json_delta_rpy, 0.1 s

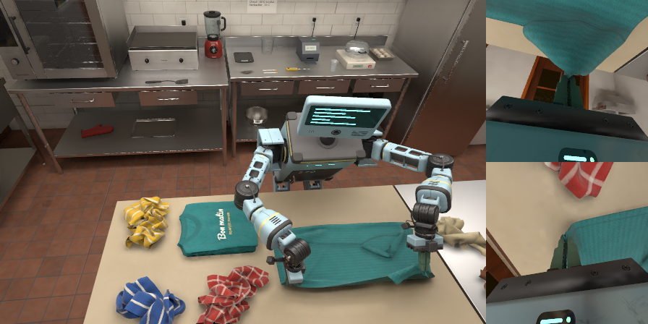R 648 -259 896, 1 -1 -100, -100 -1 -1, 5. L 690 233 995, 57 0 -82, 0 100 0, 4. Base. Camera 1173 -527 2004, -74 10 -67, 11 99 3

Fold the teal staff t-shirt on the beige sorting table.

{"right": {"position": {"x": -4.4, "y": 0.0, "z": 1.2}, "grip": 0.00}, "left": {"position": {"x": -14.4, "y": 0.4, "z": 2.9}, "grip": 0.05}}
